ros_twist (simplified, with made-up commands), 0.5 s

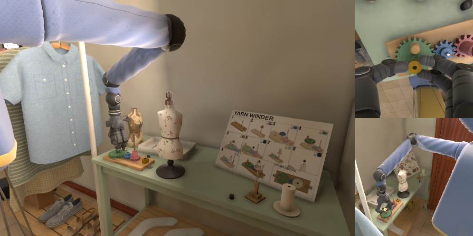R 609 200 68, 0 1 -100, -5 -100 -1, 15, tips 0 -21 158, 15 17 160, -15 17 160. Base. Camera 130 -736 469, 69 69 -24, 70 -71 -1

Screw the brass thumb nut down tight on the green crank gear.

twist: {linear: {x: -0.001, y: 0.001, z: -0.024}, angular: {x: 0.00, y: 0.00, z: 0.00}}
gripper: {position: 0.000}
thumb: {thumb_x: 0.000, thumb_y: 0.000, thumb_z: 0.000}
index: {index_x: 0.000, index_y: 0.000, index_z: 0.000}
middle: {middle_x: 0.000, middle_y: 0.000, middle_z: 0.000}
cmd_vel: {linear: {x: 0.000, y: 0.000}, angular: {z: 0.000}}
